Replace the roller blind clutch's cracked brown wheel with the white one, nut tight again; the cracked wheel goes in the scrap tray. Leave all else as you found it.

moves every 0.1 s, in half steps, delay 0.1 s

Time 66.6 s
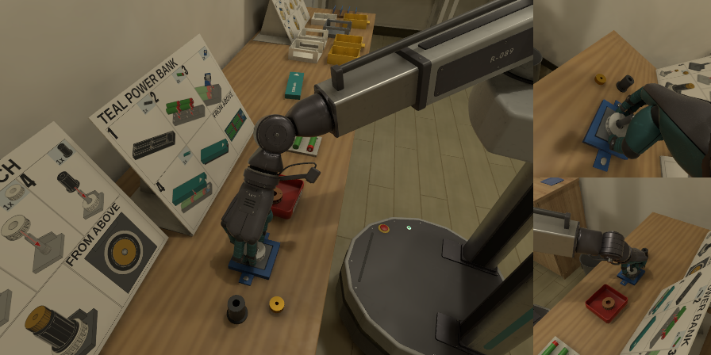C543 R492631342500600500457500410037t515518622i524570623m506570623r492528564l483531556e523574377

R500500502500504500500t500499500m500501500r499500500l500500499
Ri500501500r500500499l501500500
R498496502500498500500t500499500i500501500m500501500r500500499l501500500
R498488502500494500500i500501500m500501500
R500474502t500495500i500505500m500505500r500500501l500500501
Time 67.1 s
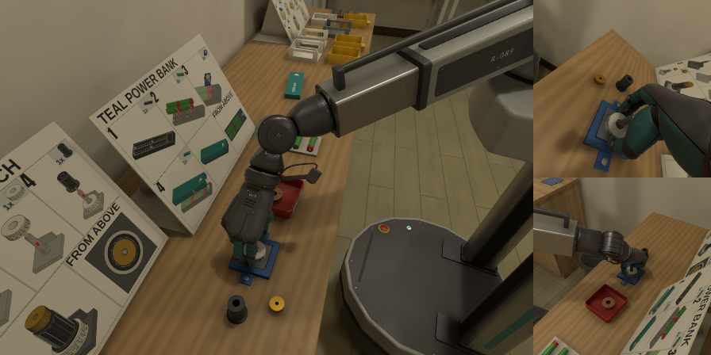C543 R492630342500600500457500410041t515516622i524572623m506572623r492528564l483530556e523573377

R500458502t500494500i500510500m500510500r500501505l500499505
R500438502t500496500r500501506l500501507
R498424502t499500500r499503507l500502510
R498428496500498500500t500502500r499502507l500502508
R496446484500494500500t500502500r499501506l500501505
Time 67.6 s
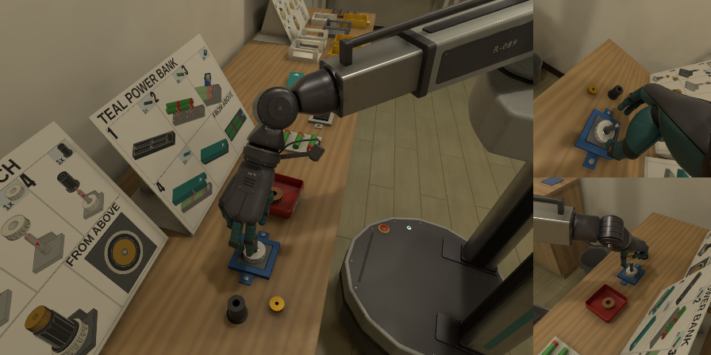C543 R492614342500600500458500409055t515512622i524582623m506582623r492531574l482532566e524560377

R489472458500482500500r500500504
R483496434500468498500l500501502
R477512414500456498500l500501502
R475520404498450500500l500500503
R479526414498458500500l500500502
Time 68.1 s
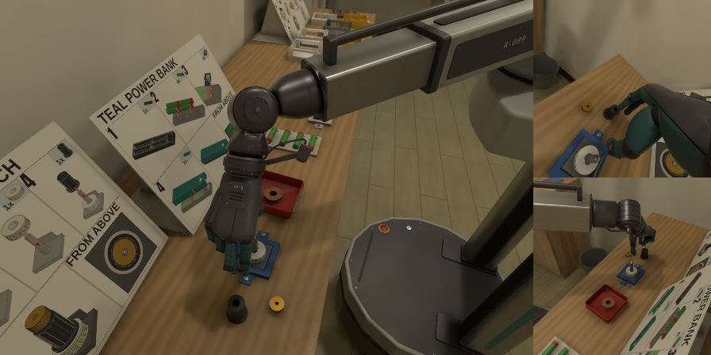C543 R488613324500600501487501401054t515513622i524582623m506582623r492531578l482532569e510559362

R485532436498470500500
R492532464498482500500
R496528486
R500516498
R500506500
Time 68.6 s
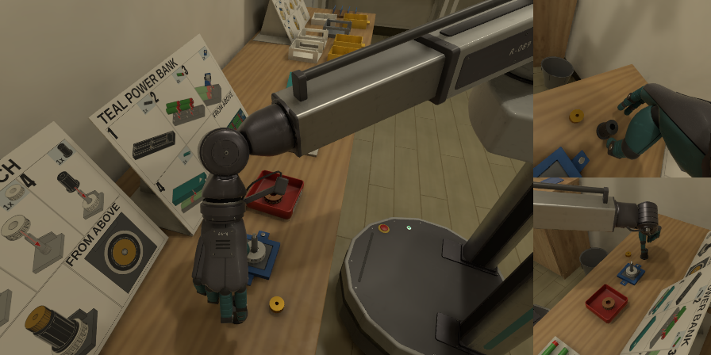C543 R485620314500600500502500400054t515513622i524582623m506582623r492531578l482532570e504566353

hold
hold
hold
R498510502t500503500i500497500m500497500
R498522502t500504500i500495500m500495500
R498528502t500504500
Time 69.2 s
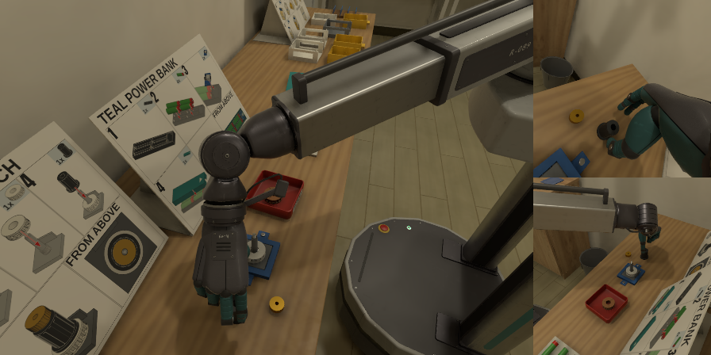C543 R485622314500600500502500400051t515514622i524580623m506581623r492531578l482532570e503568353

R498528502t500503500i500497500m501497500
R498522502
R498516502t500502500m500499500
R500508502t500499500i499498500m500499500
Rt500505499i499495499m500496499r500500498l500500499
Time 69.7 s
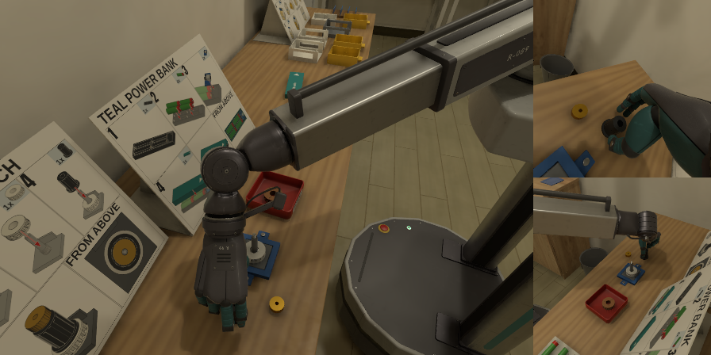C543 R485628314500600500502500400044t515518622i524576623m506576623r492531578l482532570e503573353

Rt500501500i499500500m500499500r500500499l500500501
Ri500502500m500501500
Rt500500501i501500501m500500501
Rt500504500i501495500m500495500
Rt500508500i500491500m500491500
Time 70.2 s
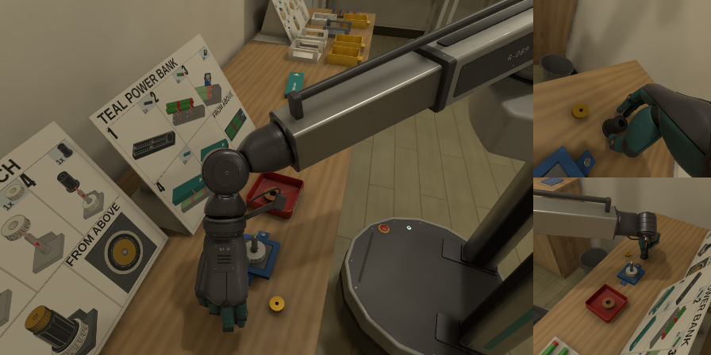C543 R485628314500600500502500400038t515520622i524573623m506574623r492531578l482532570e503573352

Rt500510500i500489500m500490500
Rt500511500i500494500m500490500
Rt500509500i500494499m500495500
Rt500503499i499497500m500498499
Rt501508497i499495499m499496498r500499497l501500498
Rt501513494i499493498m499493496r500499496l502499496
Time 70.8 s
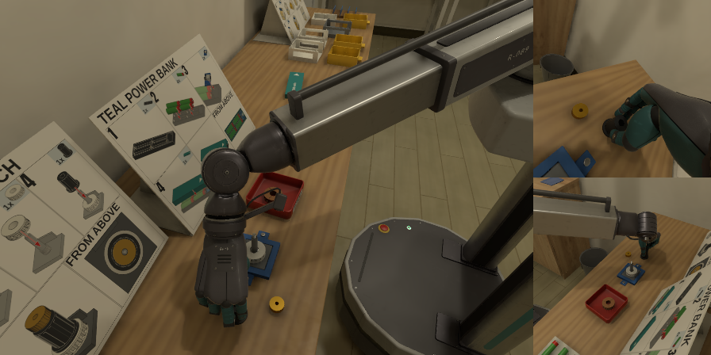C543 R485628314500600500502500400023t515527623i524565623m507566624r492531578l482532570e503573352

Rr500499496
R498496502t501515495i499491498m500492497r500499496l502499496
R498480502r500499496l501499496
R500462504r500499496l501499496
R502438506t502514496r500499496l501499496
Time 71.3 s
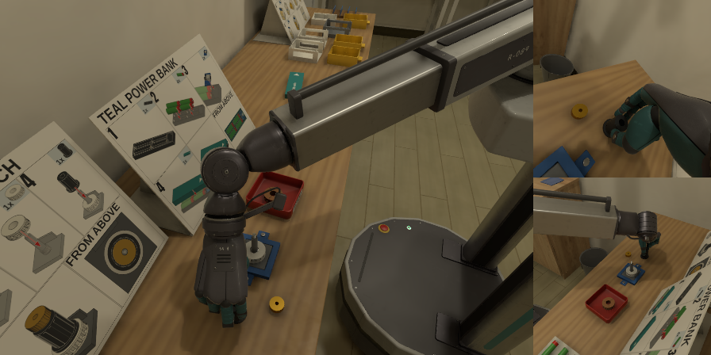C543 R485626314500600500502500400021t515528621i524563623m506565623r492529572l483530563e503570353

R502424512r500499496l501500497
R506430536500504498500r500499496
R515444564500508498500r500499496l500501498
R521456588500512500500
R525466600500512500500
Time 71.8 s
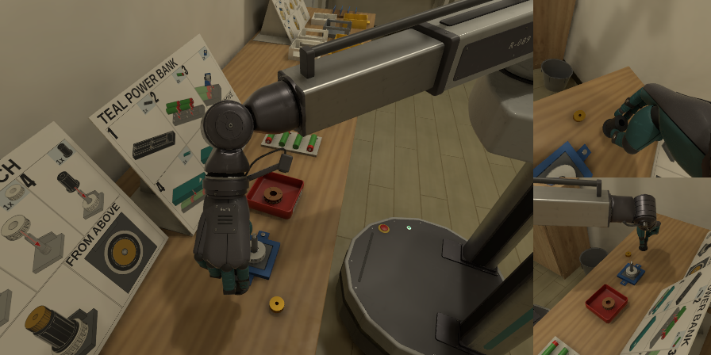C543 R487609323500600500498500400021t515528622i524563623m506564623r492528567l483530559e509556363

R523476596500512498500r500500497l500501499
R517486578500510498500
R511500552
R506512530
R502512514r500501498
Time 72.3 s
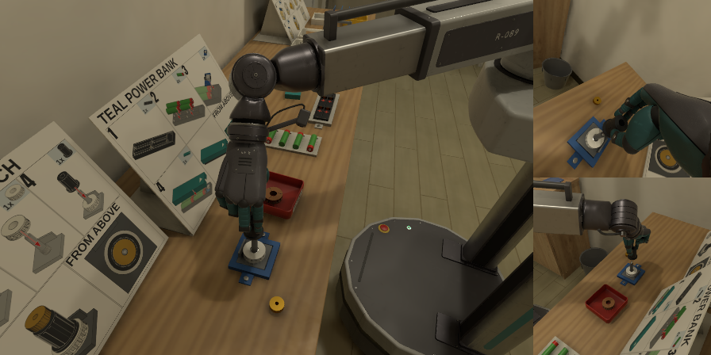C543 R492606342500600499490499401021t515528622i524563623m506564623r492528565l483531557e515554378

hold
R498500502
hold
hold
hold
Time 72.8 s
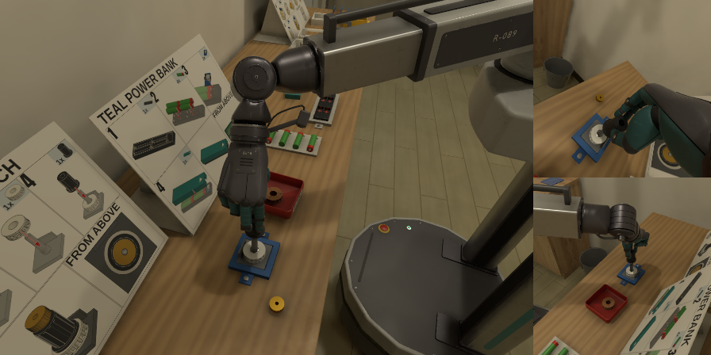C543 R492607343500600500490500401021t515528622i524563623m506564623r492529564l483531557e515554379

R498506500
R496514498
R496520500
R498522502
R498524502
R498526502
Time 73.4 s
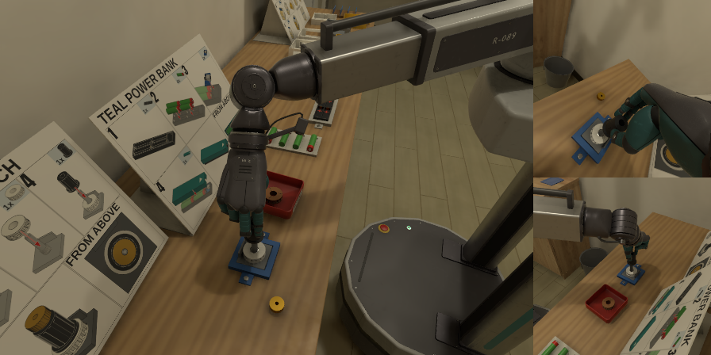C543 R492612342500600500490500401021t515528622i524563623m506564623r492529564l483531557e514559378

R500530502
R500532504t501510498i498494499m500495499
R500526502
R498520502t501511497
R500518502
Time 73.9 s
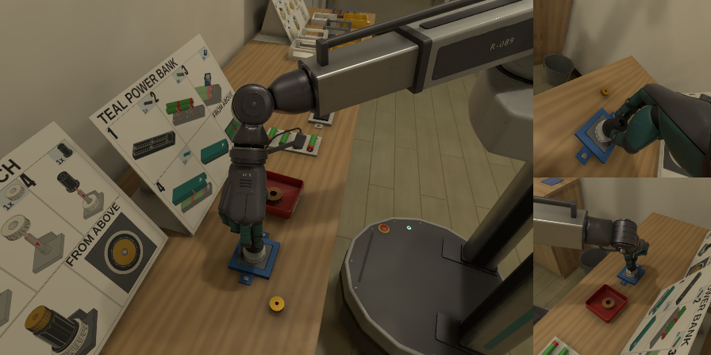C543 R492619342500600500490500401022t515527622i523563623m506564623r492529564l483531557e514565378

R500516502
R498508502
R498502502
Rt501513496
Rt501512497
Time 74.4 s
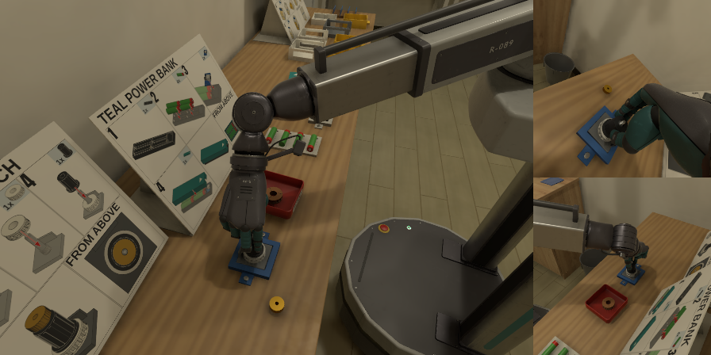C543 R492622342500600500490500401021t515527622i523563623m506564623r492529564l483531557e514567378

R498500502500502500500t501510497i500496499m500496498
R498500502500504500500t500503500i500499500m500499500
R498500502500506500500t500499500i500501500m500501500r500500501
Rr500500501
Ri499501500m500501500r500500499
R500496502500496500500t500499500i500501500m500501500r500500499
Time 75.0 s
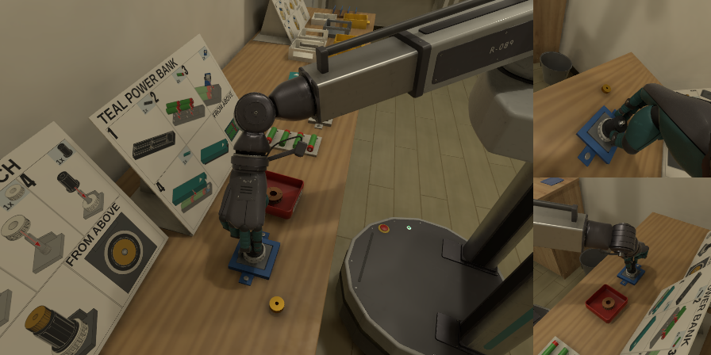C543 R492622342500600500487500401025t515525622i524564623m506565623r493528565l483531557e515567378

R500490502500494500500t500497500i500503500m500503500
R500478502t500494500i500509500m500508500r500500503l500500504
R500466502i500509500m500508500r499500503
R500454500t500498500i500506500r499502509l500500509
R504452492500498500500t500501500i500502499l500499507
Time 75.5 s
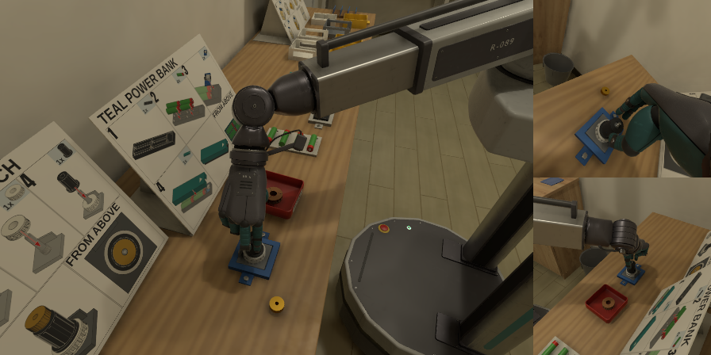C543 R492617342500600500489500401038t515519622i523573624m506573623r492529568l483531560e515561378

R512466472500494500500r500501504l500501507
R521488450500490500500r500501503l500501505
R529506428498486500500r500501503l500502504
R535518418498484500500
R533528422500484500500l500501502
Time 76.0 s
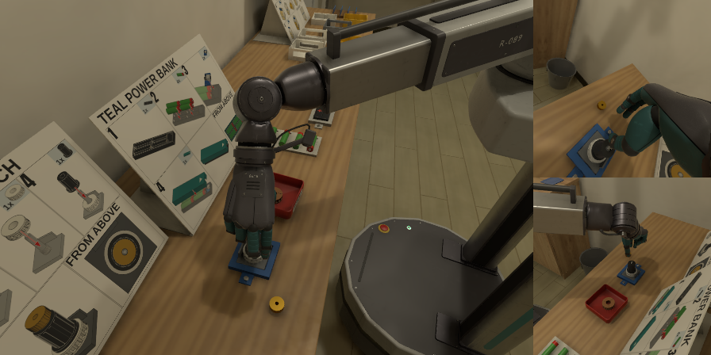C543 R497612330500600500498500400038t515521622i523574623m506574623r492531577l482532569e518559365

R527536436500486500500
R517546460
R508550482
R502542496
R500528500
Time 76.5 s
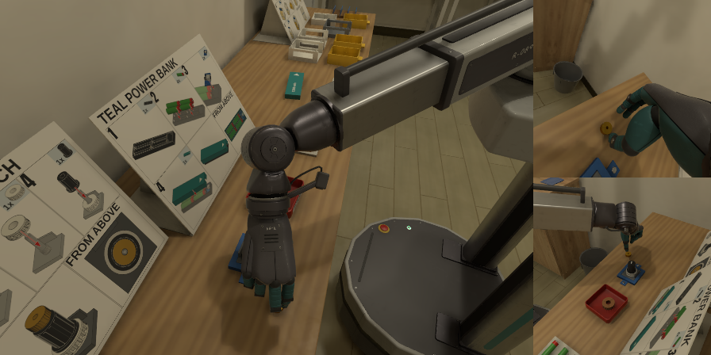C543 R502623317500600501505501400038t515521622i523574623m506574623r492531578l482532570e519569356

R500514502
hold
hold
hold
R500510504
R500522504
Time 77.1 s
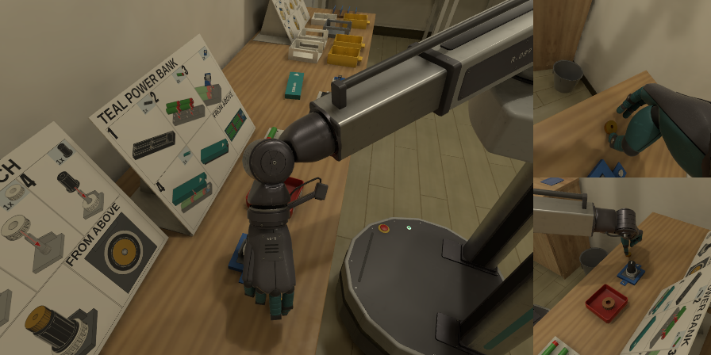C543 R502626317500600500505500400038t515521622i523574623m506574623r492531578l482532570e519571356

R500528504
R500526502
R500522502
R500516502
R500508502
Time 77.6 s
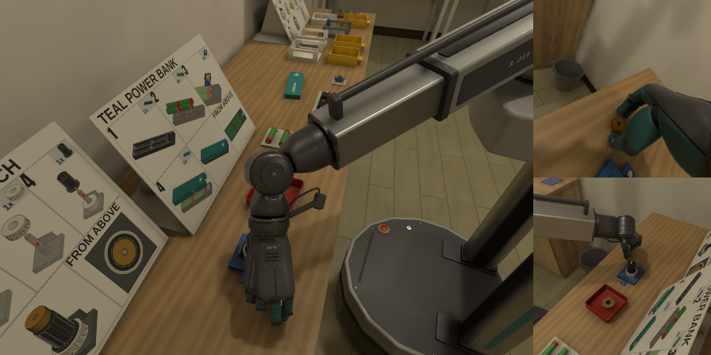C543 R503633317500600500505500400038t515521622i523574623m506574623r492531578l482532570e519576356

hold
hold
Rt500503500i500499500m500497500
Rt500506500i500496500m500494500
Rt500509500i500492500m500491500
Rt500511500i500490500m500490500
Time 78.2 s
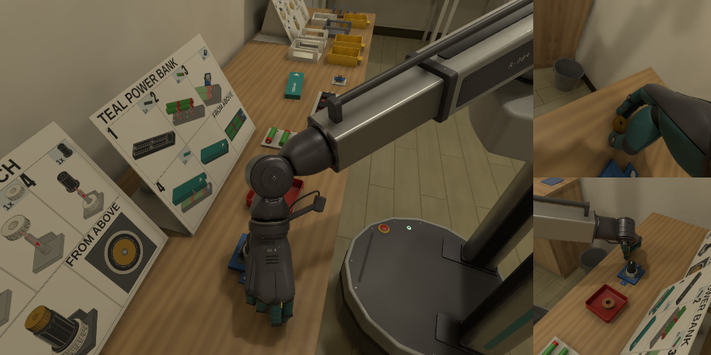C543 R503634317500600500505500400031t515525622i523571623m506570623r492531578l482532570e519577356

Rt500505500i500490500m500494500
Rt500500499i500495499m500499499
Rt500505498i500499500m500496498
Rt501511497i500498500m500494498r500499498l501500499
Rt501514496i499497499m500493498r500499496l501499496
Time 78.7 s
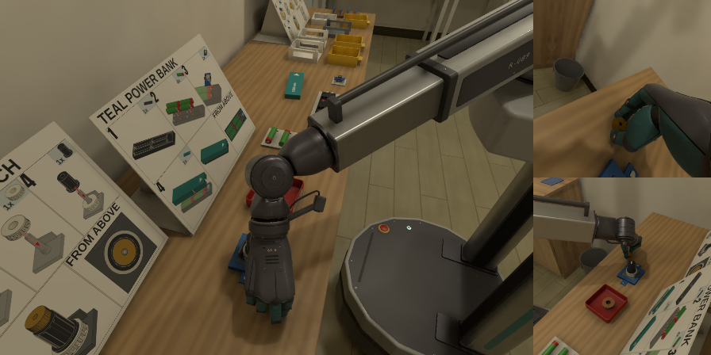C543 R503634317500600500505500400020t515529622i524563623m506565623r492531578l482532570e519577356

Rl502499496
R498496502i499496499r500499496l502499496
R498482502m499492497r500499496l501499496
R498464502t501511497r500499496l501499496
R498442504r500499496l501499496
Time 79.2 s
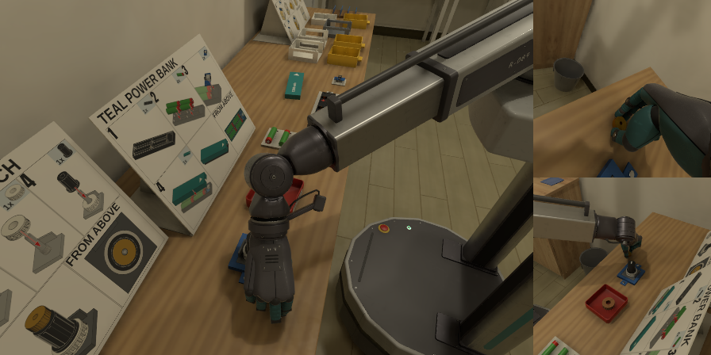C543 R503631317500600500505500400019t515530622i524563623m506565624r492530572l483531564e519574356

R498426510r500499496l501500496
R488426532498504498500r500499496
R479436556498508498500t500512496i499495499r500499496
R469448576500514500500t500513496m500491497r500500496l500500498
R465458586500518500500t500514495i499494499
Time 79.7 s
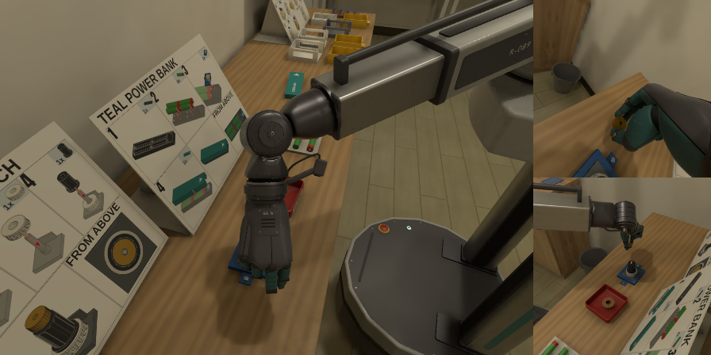C543 R500614325500600499501499400018t516530622i523563623m506565623r492528567l484530558e518559365

R467468582500516500500r500500497l500501499
R473476568500512500500r499500497
R481488546502508500500m500490496
R488498530t500512496i500496499m500491497
R494502516t500510497i500497499m500493497
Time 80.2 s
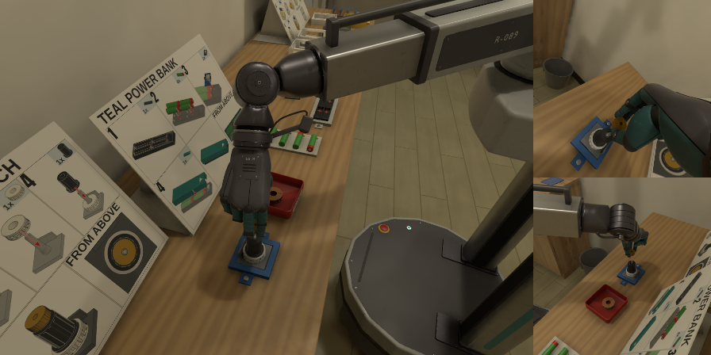C543 R493608342500600500490500401018t515530622i523562623m506564623r492528564l483531556e516555378

R498504508
hold
Rt500511497
R498498502
hold
